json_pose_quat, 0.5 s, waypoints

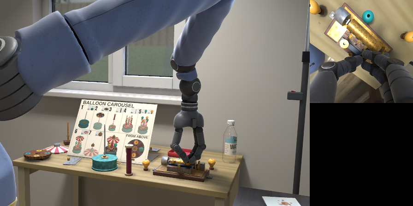R 764 -373 74, 1 0 -100, 69 -73 0, 0, tips 0 -8 173, 15 11 177, -15 10 177. Camera -419 -803 446, 89 43 -14, 43 -90 2
{"arm": {"position": [0.764, -0.373, 0.074], "rotation": [0.001, -0.929, -0.370, -0.004], "gripper": 0.000, "thumb": [0.000, -0.008, 0.173], "index": [0.015, 0.011, 0.177], "middle": [-0.015, 0.010, 0.177]}}

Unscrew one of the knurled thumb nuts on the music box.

{"arm": {"position": [0.763, -0.373, 0.073], "rotation": [0.003, -0.929, -0.369, -0.003], "thumb": [0.000, -0.003, 0.171], "index": [0.015, 0.004, 0.174], "middle": [-0.015, 0.003, 0.174]}}
